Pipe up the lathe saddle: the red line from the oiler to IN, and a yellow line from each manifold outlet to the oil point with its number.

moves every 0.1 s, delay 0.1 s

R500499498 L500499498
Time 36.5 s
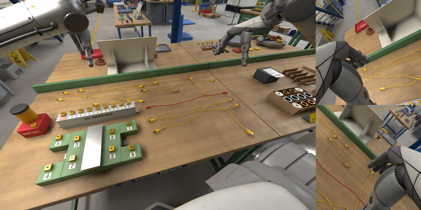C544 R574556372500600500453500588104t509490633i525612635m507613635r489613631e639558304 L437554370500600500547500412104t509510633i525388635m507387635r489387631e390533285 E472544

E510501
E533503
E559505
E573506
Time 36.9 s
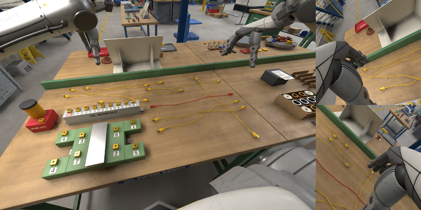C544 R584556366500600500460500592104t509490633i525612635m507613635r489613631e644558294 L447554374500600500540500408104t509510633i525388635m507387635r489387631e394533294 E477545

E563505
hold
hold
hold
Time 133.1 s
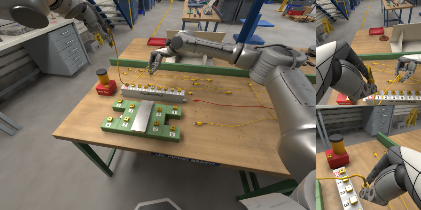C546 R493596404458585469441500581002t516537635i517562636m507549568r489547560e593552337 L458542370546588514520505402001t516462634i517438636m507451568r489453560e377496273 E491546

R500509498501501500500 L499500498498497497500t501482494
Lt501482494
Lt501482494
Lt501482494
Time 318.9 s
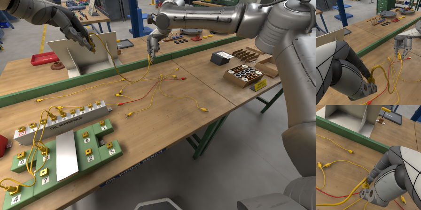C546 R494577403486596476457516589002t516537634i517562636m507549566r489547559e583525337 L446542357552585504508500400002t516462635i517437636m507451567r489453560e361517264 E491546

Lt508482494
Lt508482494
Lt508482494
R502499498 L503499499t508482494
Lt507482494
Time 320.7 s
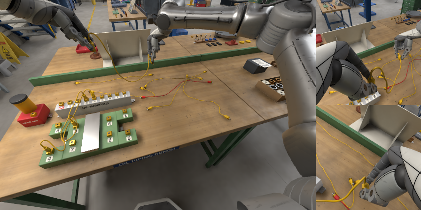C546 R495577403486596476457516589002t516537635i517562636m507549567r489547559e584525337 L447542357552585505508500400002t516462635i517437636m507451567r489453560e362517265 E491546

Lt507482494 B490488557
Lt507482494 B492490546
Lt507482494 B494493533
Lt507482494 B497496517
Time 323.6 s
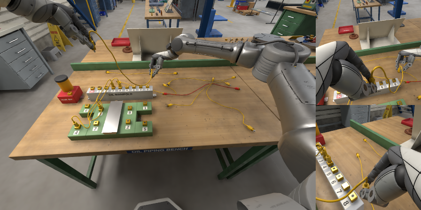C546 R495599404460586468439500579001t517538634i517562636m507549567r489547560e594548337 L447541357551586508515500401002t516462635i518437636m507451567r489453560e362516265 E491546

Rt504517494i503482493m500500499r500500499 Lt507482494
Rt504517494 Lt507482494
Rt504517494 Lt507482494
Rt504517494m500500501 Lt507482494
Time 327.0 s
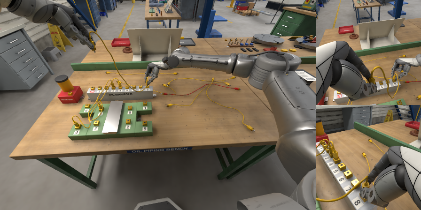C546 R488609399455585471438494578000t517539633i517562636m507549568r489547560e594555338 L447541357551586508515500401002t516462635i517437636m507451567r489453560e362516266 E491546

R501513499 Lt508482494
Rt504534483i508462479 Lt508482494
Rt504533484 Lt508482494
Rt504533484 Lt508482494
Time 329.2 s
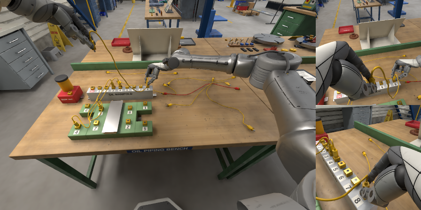C546 R488610399455585471438494579000t517540633i517563636m507549568r489547560e594555338 L447541358551586508515500401002t516462635i517437636m507451567r489453560e362516266 E491546

Rt500500499i500501500 Lt508482494
R501504498t500500499 Lt508482494
Rt500499500i500500499 Lt508482494
Ri500500499 Lt508482494i504520492
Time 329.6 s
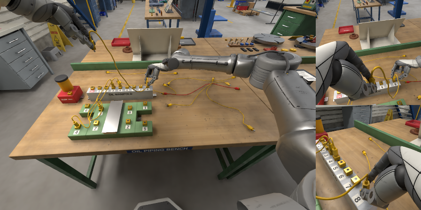C546 R488611399456585471438495579003t517538633i517566637m507549568r489547560e594555337 L447541357551586508515500401002t516462635i517437636m507451567r489453560e362516266 E491546

R501499498t500497500i500502500 Lt508482494
R503496499t499493500i499507499m500500502r500498504 Lt508482494
R504492500t499493501i499507499m500498507r500499505 Lt508482494i502520492
R507485502t499496501i499503499m500499505r500499506 Lt508482494
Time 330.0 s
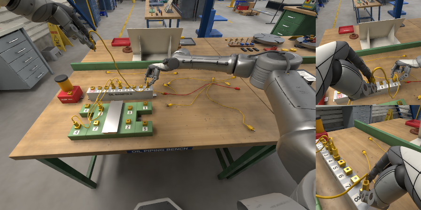C546 R489610399456585471438495579010t516533633i517570635m507549569r489545563e594555337 L447541357551586508515500401002t516462635i519437636m507451567r489453560e362516265 E491546

R511479504500501499500m499499508r500499506 Lt508482494
R517473503500502498500i500498500r500499505 Lt508482494
R522470500501503496500m500500505r500499504 Lt508482494
R527467497502504493500r500499502 Lt508482494
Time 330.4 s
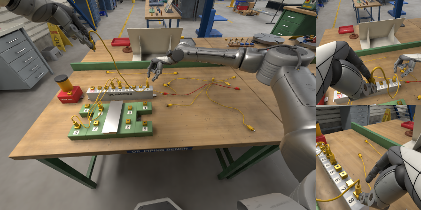C546 R495601400457586472440496580012t515531634i516572635m507547578r489544570e597550336 L447541357551586508515500401002t516462635i517437636m507451567r489453560e362516265 E491546

R532467495501506491500m500500502e516469490 Lt508482494
R536466492501507489500e518465486 L501500499t508482494
R539466490502508487500 L502503499t508482494
R538471489503509487500 L503509500t508482494
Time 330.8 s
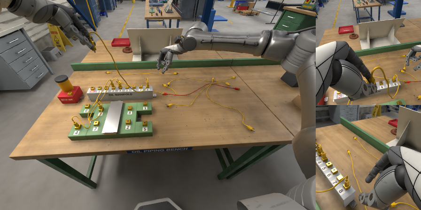C546 R509587399467592478448502585012t515531634i516571635m507547580r489543571e606537331 L447541357551586508515500401002t516462635i517437636m507451567r489453560e362516265 E491546

R537477490503509487500 L505517501t508482494
R536483490503509487500 L507527503t508482494
R535488490503509487500 L509536504t508482494
R534492489503509487500 L511543504t508482494
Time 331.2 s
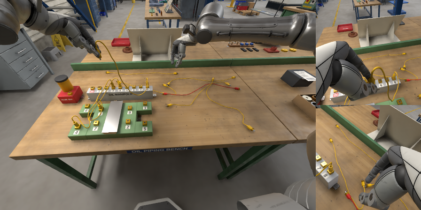C546 R526578395483598487461505592012t515531634i516571635m507547580r489543571e614526323 L450550359551586508515500401002t516462635i517437636m507451567r489453560e362519268 E491546

R534495489503509487500e509488488 L512547505t508482494
R535496489504510487500e509489488 L513551505t508482494
R536495489504510486500e509492489 L514552505t508482494
R536496489504510486500e507492490 L513551505t508480493i504521492
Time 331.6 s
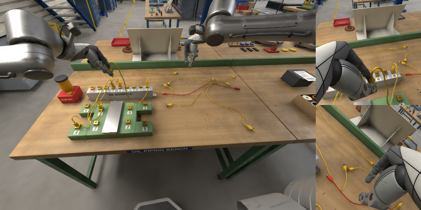C546 R542576391500600494477506597012t515531634i516571635m507547580r489543571e620521316 L455572361551586508515500401002t516462635i517437636m507451567r489453560e362529275 E491546

R535496490504509487500e506494491 L513549505t508482494i503519493
R534497490503509487500 L512548505t508482494i502520492
R532497490503509487500 L512546505t508482494e507534516
R528497491503508489500 L511541504t508482494
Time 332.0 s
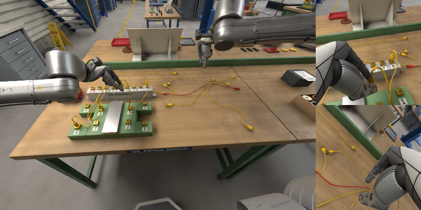C546 R558574387518598499491503600012t515531634i516571635m507547580r489543571e624518311 L460593364551586508515500401002t516462635i517437636m507451567r489453560e364544283 E491546

R523497493503507491500 L509533503t508482494
R517498494501505493500 L505523501t508482494
R509499496500503495500 L502512501t508482494
R503499498 L501505500t508482494
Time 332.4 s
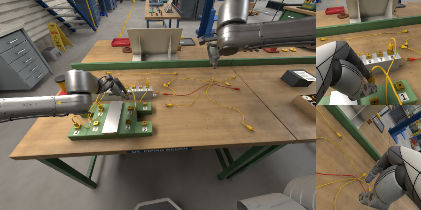C546 R567574385529596500501500600012t515531634i516571635m507547580r489543571e627518308 L464607365551586508515500401002t516462635i517437636m507451567r489453560e367556287 E491546

Lt508482494
Lt508482494
Lt508482494
Lt508482494
Lt508482494
L499499499t508482494
L498499499t508482494
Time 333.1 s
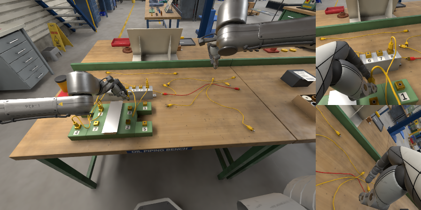C546 R568574385531595500501500600012t515531634i516571635m507547580r489543571e626518308 L464607366551586508515500401002t516462635i517437636m507451567r489453560e367558287 E491546

R499499499 Lt508482494
Lt508482494
Lt508482494
Lt508482494
L501503495501500501500t508482494
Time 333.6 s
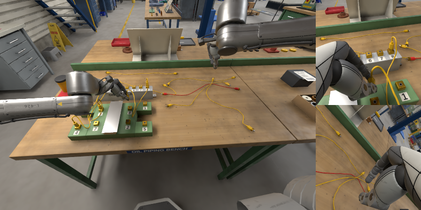C546 R568574385531595500501500600012t515531634i516571635m507547580r489543571e626518308 L463607366551586508515500401002t516462635i517437636m507451567r489453560e367557287 E491546

L502508490503500501500t508482494
L503512488504500501500t508482494
L502512489504500502500t508482494
L502510491503500502500t508482494
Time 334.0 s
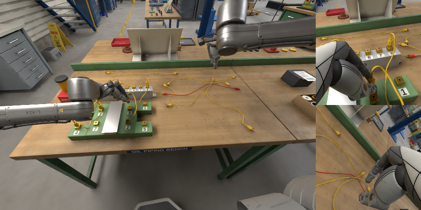C546 R568574385531595500501500600012t515531634i516571635m507547580r489543571e626518308 L464611363550586511516503401002t516462635i517437636m507451567r489453560e366562286 E491546

L501508495t508482494e501507500
L500507498t508482494e501503501
L500506500t508482494
L500504499t508482494
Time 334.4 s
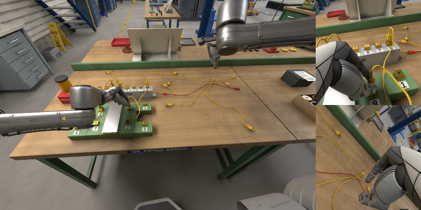C546 R568573385531595500501500600012t515531634i516571635m507547580r489543571e626518308 L464614361548587513516506401002t516462635i517437636m507451567r489453560e366565285 E491546

L500504499t508482494
L500504499t508478492i505523490
R500500499 Lt508475490i505527488
Lt508471488i506530486
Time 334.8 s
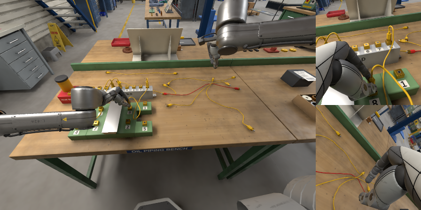C546 R568573385531595500501500600012t515531634i516571635m507547580r489543571e626518309 L465615361548586513515507401001t516462635i517438636m507451567r489453560e367566286 E491546

Lt509468485i507533483
Lt509463482i508537479
L499505499t509463482
L499507499t509464482
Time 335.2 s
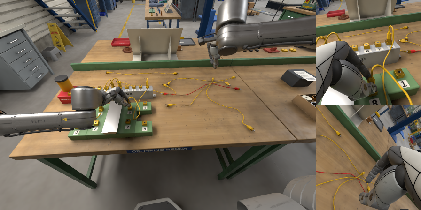C546 R568573385531595500501500600012t515531634i516571635m507547580r489543571e626518308 L465615361548586513515507401001t517461634i517438636m507451567r489453560e367566286 E491546

L499509499500500500500t509463482
L500511499t509464482
L499513499t509464482
L499515500t505463481
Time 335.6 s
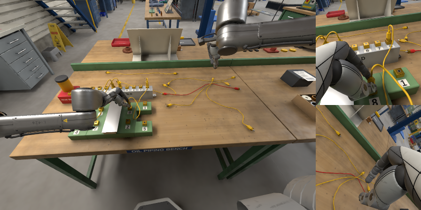C545 R568573385531595500501500600012t515531634i516571635m507547580r489543571e626518309 L465617362549586514515507401000t517461634i517438636m507451567r489453560e366568286 E491546

L499515500t505463482
Lt505463482
Lt505463482
Lt505463482
Lt505463482
L500508499t505463482i508537480
L500503499t505463482
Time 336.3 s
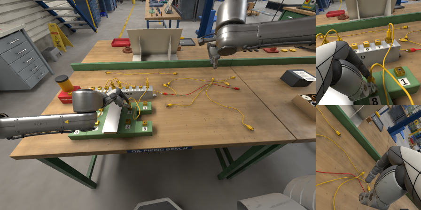C545 R568573386531595500501500600012t515531634i516571635m507547580r489543571e626518309 L464618362549586514515507401000t517461634i517438636m507451567r489453560e367569286 E491546

L500500499t505463482
L500499499t504465483i507536481
Lt502482494i503518493
L500500499t500499500i500499500
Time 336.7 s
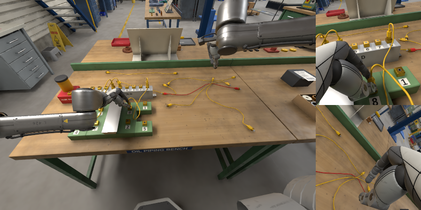C546 R568573385531595499501500600012t515531634i516571635m507547580r489543571e626518308 L465617361549586513515506401000t517461634i517438636m507451567r489453560e367568285 E491546

Lt500501500
hold
Lt500500499i500500499
Lt500500499i500499499
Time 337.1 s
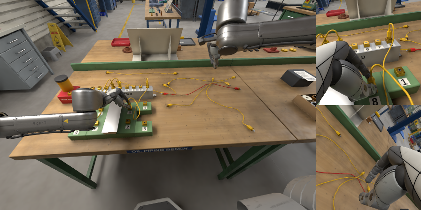C546 R568573385531595500501500600012t515531634i516571635m507547580r489543571e626518308 L465617361548586513515507401004t516463635i517435636m507451567r489453560e367568285 E491546

L499498499t499504500i499495500m500500501r500501501
L497494498t499508500i499492500m500502504r500502505
L493487497t499506500i499495500m500504506r500501506
L489480496t500503500m500501505r500501506e493480494
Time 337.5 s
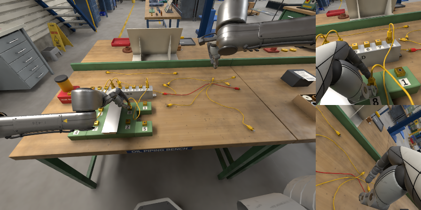C546 R568573385531595500501500600012t515531634i516571635m507547580r489543571e626518308 L464617361548586513515506401010t516467634i516431636m507452569r489455562e366567284 E491546

L485474496499500501500i500501500m500500504r500501506
L481471496498499503500t500499500m500500503
L476467497497499505500m500500502r500501503
L471464498496498507500m500500502
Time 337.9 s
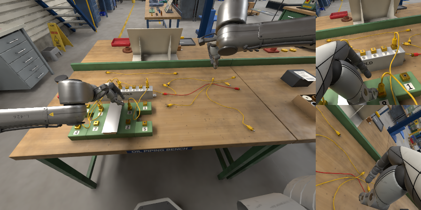C546 R568574385531595500501500600012t515531634i516571635m507547580r489543571e626518308 L458607360547587513516506401013t515470634i516429636m507454575r489456570e363557281 E491546

L468462499495498509500m500500502r500500501
L466462499495498511500m500500502e499454488
L465465499495497512500m500500502
L463469498495497514500m500500502
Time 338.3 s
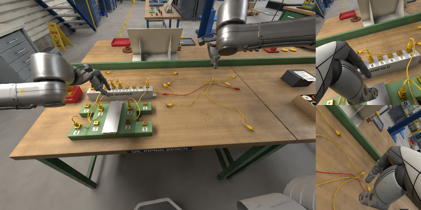C546 R568574385531595500501500600012t515531634i516571635m507547580r489543571e626518308 L444592359535593508518501402012t515469634i516429635m507454577r489457571e360538274 E491546

L462476498494497515500m499499502
L461482498495496517500
L460486498495496518500m500499501
L460488498495496518500
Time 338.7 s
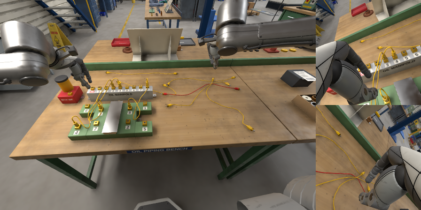C546 R568574385531595500501500600012t515531634i516571635m507547580r489543571e626518308 L426581358514599502523498403012t515469634i516429635m507454579r489457571e360526269 E491546

L461489498496497518500e504489500
L462490498496497518500
L464491498496497517500
L467492499497497515500
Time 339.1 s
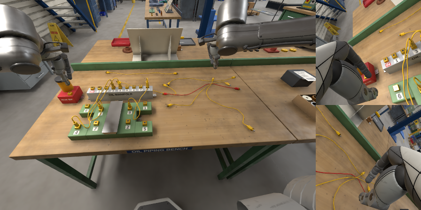C546 R568574385531595500501500600012t515531634i516571635m507547580r489543571e626518308 L408576357489599495529499404012t515469634i516429635m507453580r489457571e361521268 E491546

L474493499498497512500
L482495499498498509500
L490497499
L497499499500500502500
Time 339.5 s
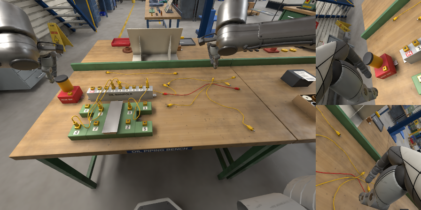C546 R568573385531595500501500600012t515531634i516571635m507547580r489543571e626518308 L396573357472596490532500405012t515469634i516429635m507453580r489457571e361520267 E491546

L500499499500500501500
hold
hold
hold
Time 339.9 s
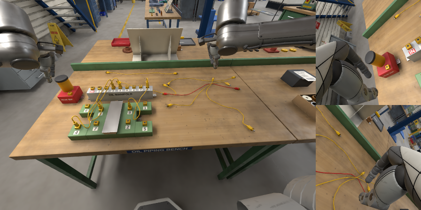C546 R568574385531595500501500600012t515531634i516571635m507547580r489543571e626518308 L395573357471595490533500405012t515469634i516429635m507453580r489457571e361520268 E491546

hold
L501500498
hold
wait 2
B501497505
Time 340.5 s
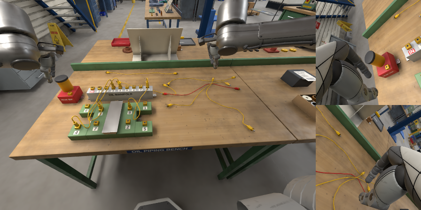C546 R568574385531595500501500600012t515531634i516571635m507547580r489543571e626518308 L395573357471595490533500405012t515469634i516429635m507453580r489457571e361520268 E491546

B504489519
B509479537
B513470551
B514465559
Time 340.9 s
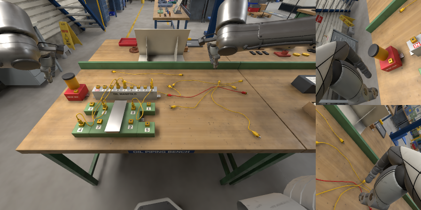C545 R568573385531595500501500600012t515531634i516571635m507547580r489543571e627518306 L396573357471595490533500405012t515469634i516429635m507453580r489457571e362520271 E491546

B515464561
B514467557
R498497498501500500500 B511474546
R498498498 B507483530
